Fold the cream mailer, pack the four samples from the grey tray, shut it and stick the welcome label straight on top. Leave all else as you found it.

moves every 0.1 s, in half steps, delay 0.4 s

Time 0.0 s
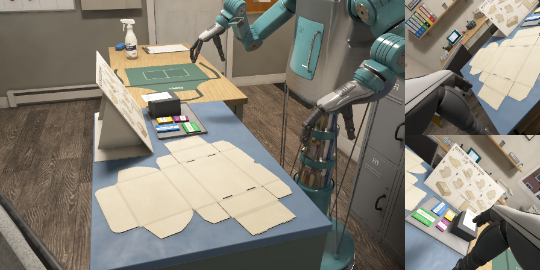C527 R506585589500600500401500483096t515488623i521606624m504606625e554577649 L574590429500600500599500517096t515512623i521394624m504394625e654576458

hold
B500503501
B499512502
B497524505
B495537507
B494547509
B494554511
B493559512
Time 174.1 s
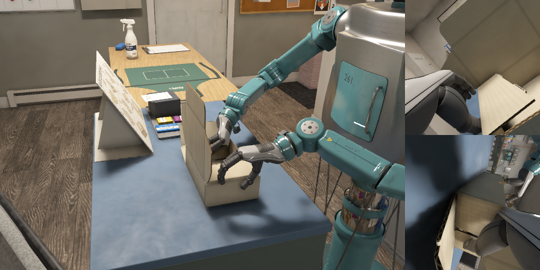C527 R499635489418551476526496404000t514538624i522550625m504551625e570599582 L520623433450586493582550528055t513488625i521418625m504418626e618602393

L499500506500536500500
L499500506500536500500
L499500506498536501500e500460464
L498500504498536501500t503500499
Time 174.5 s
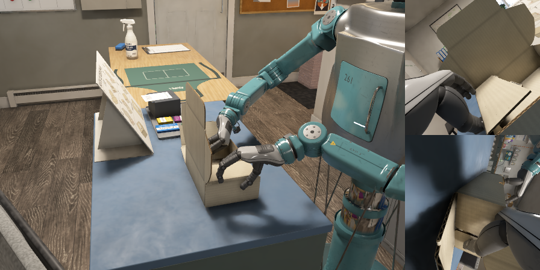C527 R499635489418551476526496404000t514538624i522550625m504551625e570599582 L520623434449586502586551511055t515488625i521418625m504418626e621598386

L498500504500536500500
L498500504500536500500
L498500504498536501500t501500500
L498500504498536501500
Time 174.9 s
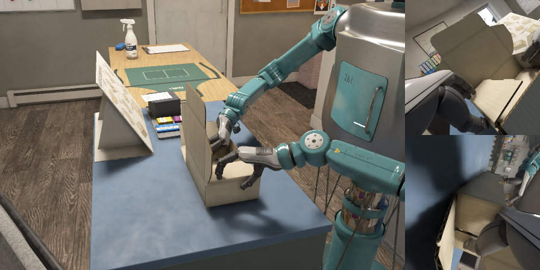C527 R499635489418551476526496404000t514538624i522550625m504551625e570599583 L520623436450586512585551490055t516488625i521418625m504418626e621592381

L497500505500536500500
L497500505500534500500t500499500
L495500504498534501500
L497500505497536500500t499499501
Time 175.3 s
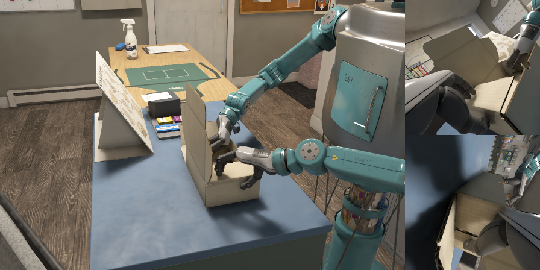C527 R499635489418551476526496404000t514538624i522550625m504551625e570599583 L520623437454586524580551468056t517489624i521418625m504418626e619583375

L497500502497536500500
L497500502497536500500t498499501
L498502504497536500500t499499500
L497502505497536500500
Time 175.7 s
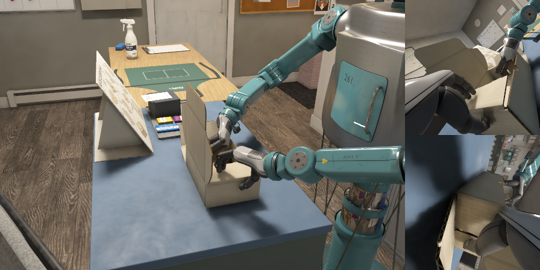C527 R499635489418551476526496404000t514538624i522550625m504552625e570599582 L520623438461586534568552449056t517489624i521418625m504418626e610568373

L498502507497536500500
L496500508497536500500
L496502508492530496500e468496533
L496504508484516492500e477488523
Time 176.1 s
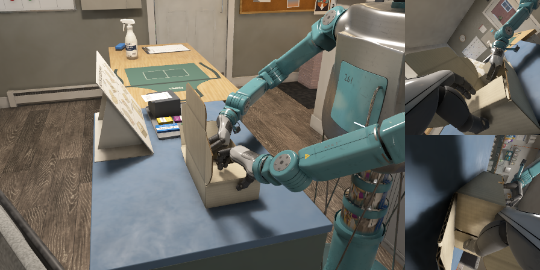C527 R499635489418551476526496404000t514538624i522550625m504552625e570599582 L520623439471586542550551430055t515488625i521418625m504418626e597554379

L495506509477504487500e484474518
L495506509474500487500e482468519
L495508509473500488500t499498499e480466523
L496508508473500488500e478466527
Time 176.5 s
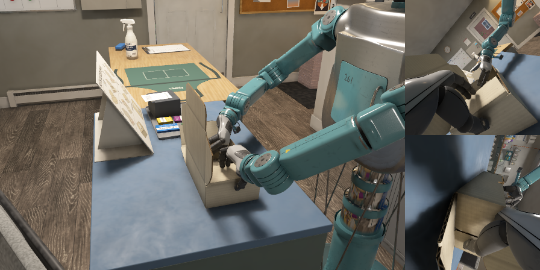C527 R499635489418551476526496404000t514538624i522550625m504552625e570599582 L520623441482589541536545418056t516489625i521418625m504418626e590552385

L496508508473500488500e478470530
L496508508473500488500t499497500e476472534
L495508507473500488500e475472540
L495510507474500487500e475474545
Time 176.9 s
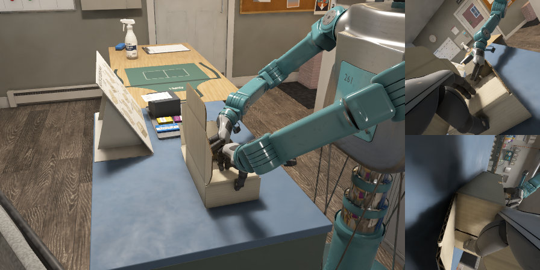C527 R499635489418551476526496404000t514538624i522550625m504552625e570599582 L519625442489596526539528412056t515489624i521418625m504418626e587547388

L495510507476500489500t500497500m500500499e476480544
L497510505476500489500e481484541
L498508504477500490500e484484538
L498508504480500491500e483490539
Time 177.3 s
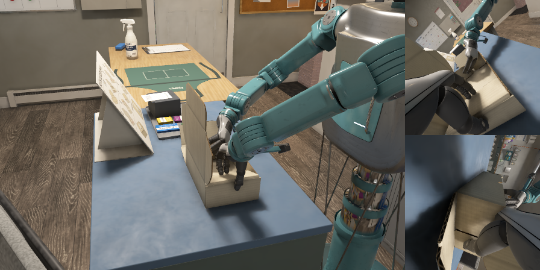C527 R499635489418551476526496404000t514538624i522550625m504552625e570599582 L519627442498600505541505409056t515489624i521418625m504418626e581539398

L497506502485500494500e490492529
Lm500500501
Lt501497501
hold
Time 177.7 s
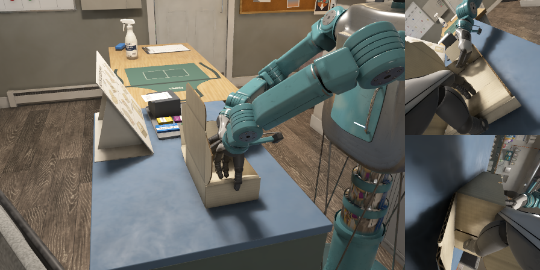C527 R499635489418551476526496404000t514538624i522550625m504552625e570599582 L519628442504599490541489409056t514489624i521418625m504418625e579537404

hold
Lt501497500
L502508496t500500499i500505500m500505500
L509518485502502499500e507518479
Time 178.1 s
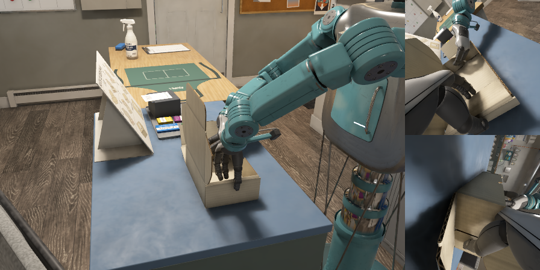C527 R499635489418551476526496404000t514538624i522550625m504552625e570599582 L519628442506599486540484410056t515489625i521418625m504418625e577536407

L512524480503504500500t500501500i500505500m500505500e509526470
L506520482504506502500i500505500m500499500e509532470
L501516489505506503500i500505500
L499512493507504502500i500505500
L499510493507502502500t501492499i500504499m500504499
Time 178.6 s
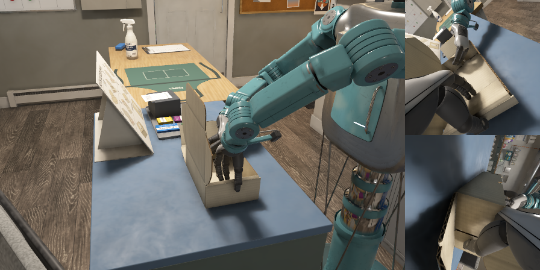C527 R499635489418551476526496404000t514538624i522550625m504552625e570599582 L520631441506599486539485409052t515488624i521422625m504421626e578539404

L499510493507502502500e509522483
L499508493504504502500t500493499i500503499m500505499e511524481
L499508493504504502500t500495500i500504500m500504500e511526481
L499506493507502502500i500504500e509520485
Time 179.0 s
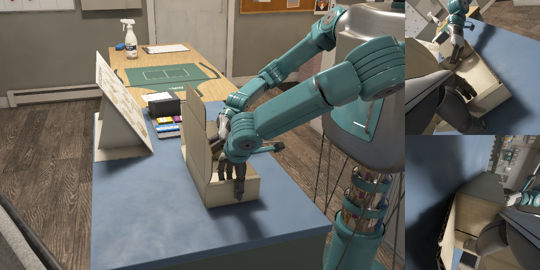C527 R499635489418551476526496404000t514538624i522550625m504552625e570599582 L521633439504599490537489408051t515489625i521426626m504420626e580543401

L499506493t500497500i500505500m500503500
L498502494504502502500t500496500i500505500m500503500
L499504496504502502500t500495499i499506499m500504500
L498504497504502502500t500494499i499507499m500504500
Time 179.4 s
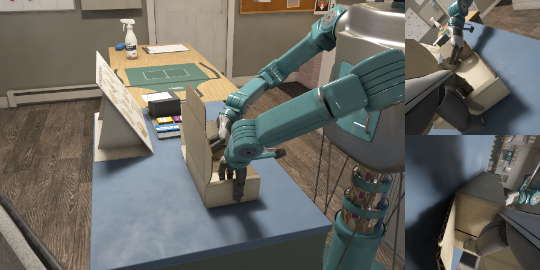C527 R499635489418551476526496404000t514538624i522550625m504552625e570599582 L521634438502600494535493406039t515481624i521428625m504426625e581547397

L495508497504502502500t500494499i499508498m500504499
L493508498506500501500t500494499i500508498m500504499
L496506498507500502500t500494499i500507498m500504499
L496502498508500504500t500494499i500506499m500504500
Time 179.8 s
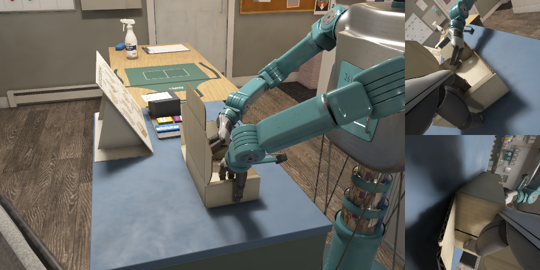C527 R499635489418551476526496404000t514538624i522550625m504552625e570599582 L521635437501600497534497406031t516476624i521432625m504429625e583550395

L498500497510500503500t500494499i500507499m500503500
L499498498510500503500t500494499i500508499m500504500
L500496497510500503500t501493498i499508498m500504499
L500496497511500504500t501493498i499509497m500505499
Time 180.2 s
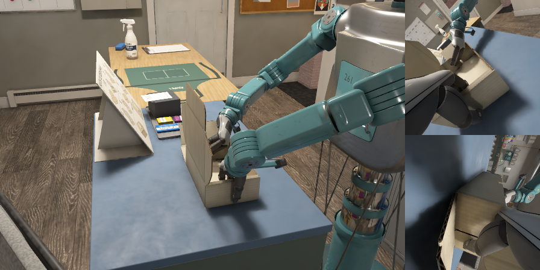C527 R499635489418551476526496404000t514538624i522550625m504552625e570599582 L520636437500600501533501406018t516469622i521438624m504434624e583552395

L499496498510500503500t501492498i499509497m500504499
L499496498507500502500t501491498i500510497m500504500
Lt501490497i500511496m500504499
L500500500501500502500t501488496i499513496m500506499
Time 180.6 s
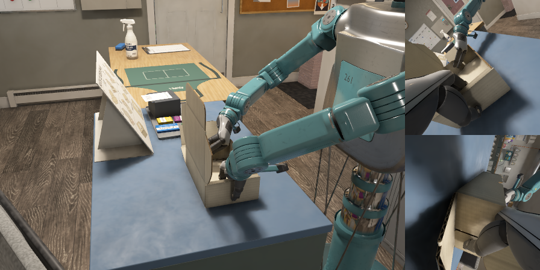C527 R499635489418551476526496404000t514538624i522550625m504551625e570599582 L520636437497600509533509406007t516463621i521443624m504440623e586556392

Lt501486495i499514495m500507498
Lt501485495i499515495
Lt502483494i499516494m500507497
Lt502481493i498517493m501508497
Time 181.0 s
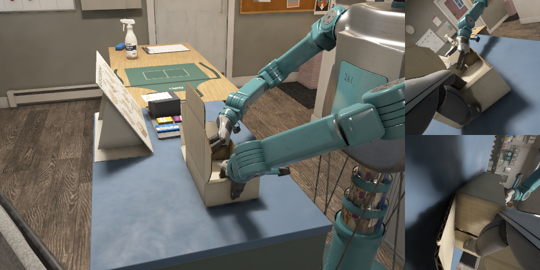C527 R499635489418551476526496404000t515538624i522550625m504551625e570599582 L520635436496599513533513406005t516462622i521443624m504441624e586557391

Rt508516494i498491496m500495497 Lt502480491i498518492
Rt503505499i499497499m500498499
Rt500499500i500501500m500501500 Lt503478491i497519492m500509496
Rt500499500i500501500m500501500 Lt502477490i495519491
Rt500499500i500502500m500502500
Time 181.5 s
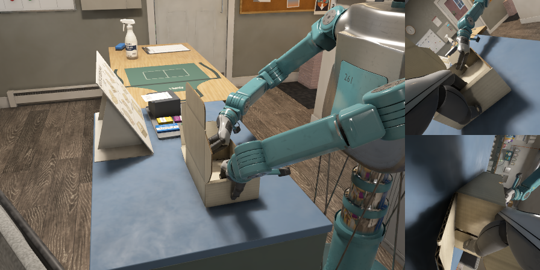C527 R499635489418551476526496404000t514538624i522550625m504551625e570599582 L520635437495599513532514406004t516462623i521444625m504443625e586557391

Rt501498500i500502500m500502500 L499500498
Rt501495500i501507500m500507500
Rt501490500i500515501m500512500
Rt500486499i499515500m500512499
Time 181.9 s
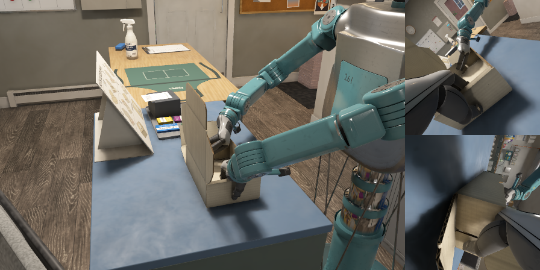C527 R500635489418552476526496403002t514536625i522552626m504553626e570599582 L520635437495599513533514406004t517463623i523445625m504443625e587557391

Rt500484500i499517500m500513500
Rt500483500i499517499m500515500
Rt500482500i499519500m500517501
Ri499514500m500516500
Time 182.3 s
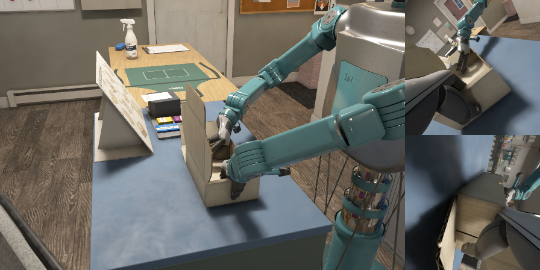C527 R500635489419553476526496403023t515526625i522565626m504564625e570598582 L520635437496599513532514406004t515462623i519445625m504443625e586557391

Rt500494500i500508500
hold
hold
hold
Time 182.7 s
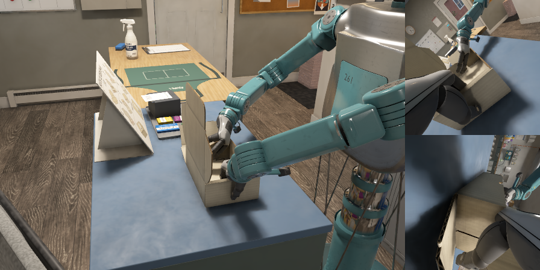C527 R500635489419553476526496403060t515508625i521584626m504581626e570598582 L520635437496599513532514406004t515462623i519445625m504443625e586557391

hold
R500508503
R507482505496506498500
R515452506493510488500
R518440504488514479500
R517452505486518473500
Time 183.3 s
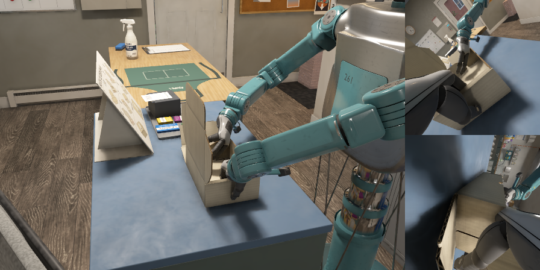C527 R500635489419553476526496403070t515504625i521589626m504589625e570598582 L520635437496599513532514406004t515462623i519445625m504443625e586557391

R515464503485520471500
R517470502485520471500
R516472498485520471500
R515478496483522472500
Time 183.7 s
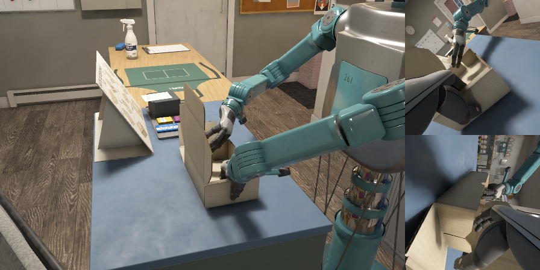C527 R503627490424561479517488402070t515504625i521589626m504589625e572599584 L520635436495599513532514406004t515463623i519445625m504443625e587557391

R512480493482524474500
R514482492482524474500
R514484489481524476500
R513486487481526476500
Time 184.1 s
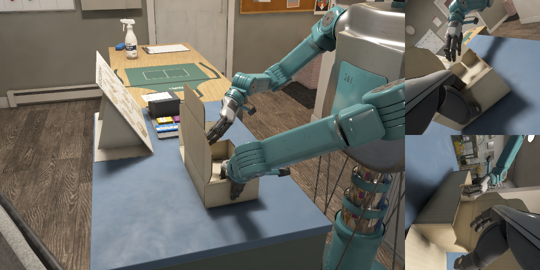C527 R507621490435574482499476403070t515504625i521589626m504589625e574602582 L520635436495599513532514406004t515463623i519445625m504443625e587557391

R513486487481526476500
R513486487480526478500
R513488490480526478500
R513488490481524476500
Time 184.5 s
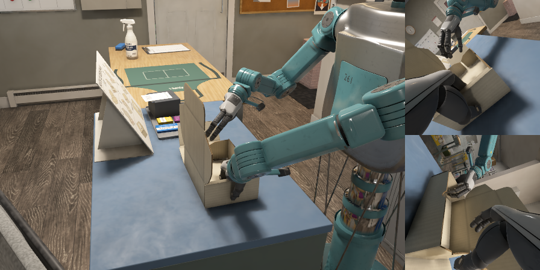C527 R510618488446582482477465409070t515504625i521589626m504589625e577607577 L520635436495599513532514406004t515463623i519445625m504443625e587557391

R513488487481524476500
R513488487481526476500
R513488487481526476500
R513486490481526476500e511512466
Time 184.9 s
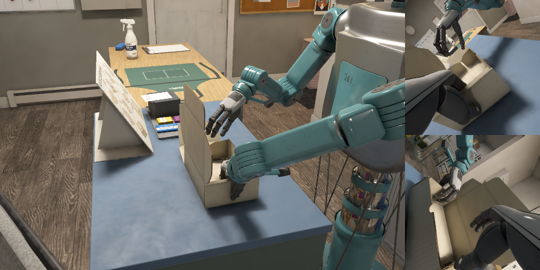C527 R513615486459588478452458423070t515504625i521589626m504589625e583613567 L520635436495599513532514406004t515463623i519445625m504443625e586557391

R513488490481524476500e504506476
R513488490483522478500e499502486
R507492492489514486500e498500491
R503498498496506495500e499500498
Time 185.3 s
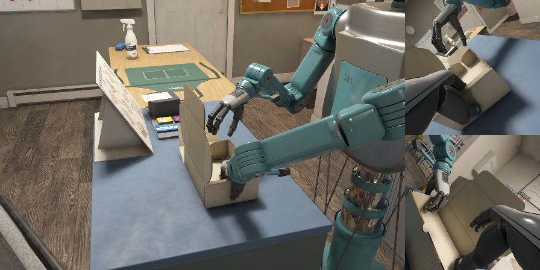C527 R516612483470591472432459440070t515504625i521589626m504589625e587616559 L520635436495599513532514406004t515463623i519445625m504443625e586557391

hold
hold
hold
hold
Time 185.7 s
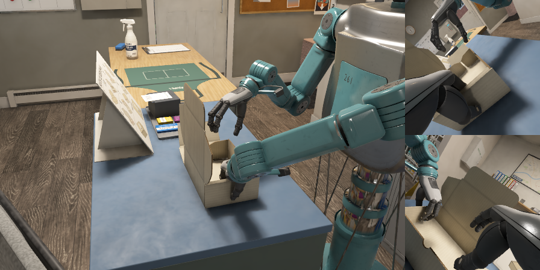C527 R518611481476591467422462451070t515504625i521589626m504589625e586616556 L520635436495599513532514406004t515463623i519445625m504443625e586557391

hold
R502500499
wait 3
Rt505502500i500503499m500501500
Rt532520499i501518496m500510500
Rt553546486i503533489m500528499
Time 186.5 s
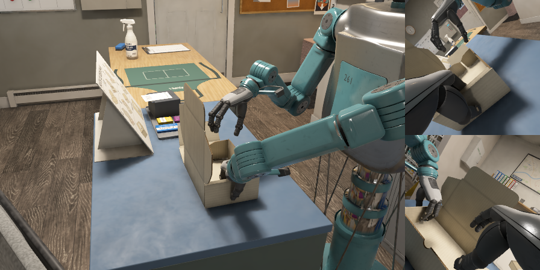C527 R519611481476591467422462451070t515504625i521589626m504589625e587617556 L520635436495599513532514406004t515463623i519445625m504443625e586557390

Rt549567468i504543478m500549488
Rt516575455i504531480m501550478
Rt488558461i502517487m501533479
Ri501508492
Rt490510493i499501500m500503497
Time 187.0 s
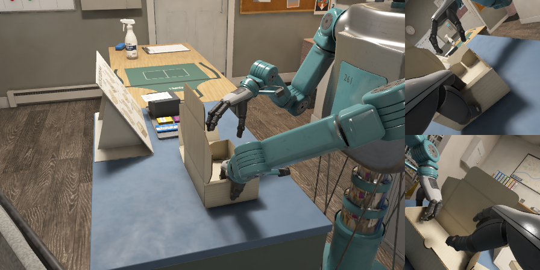C527 R519611481476591467422462451064t559534619i523615619m504609626e587617556 L520635436495599513532514406004t515463623i519445625m504443625e586557390

Rt497495505i494479517m499479515
Rt495479512i491446528m499432520
Rt484466512i492420521m501402488
Rt472457502i497436507m502422458
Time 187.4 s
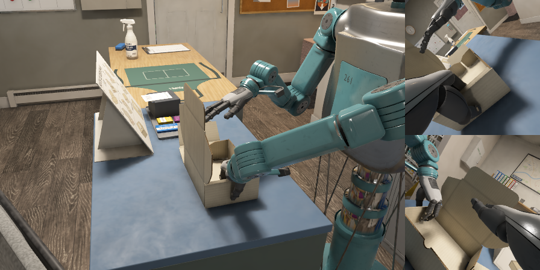C527 R518611481476591467422462451030t559602575i526641600m504652604e587617556 L520635436495599513532514406004t515463623i519445625m504443625e586557390

Rt471462497i500464498m503462453 Lm500509495
Rt480475494i501487498
Rt491490496i500495499
Rt496497497i500498499
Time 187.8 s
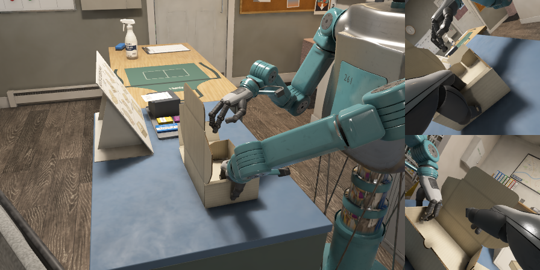C527 R518611481476591467422462451000t547577588i516575629m504563611e587617556 L520635436495599513532514406004t515463623i519445625m504443625e586557390

R507502479500508497500t498498498i500496499m500500499e494498487
R518506445504520492500i501497499e482494461
R529510418506530488500e469486435
R532510408506534488500i500499500e463480425
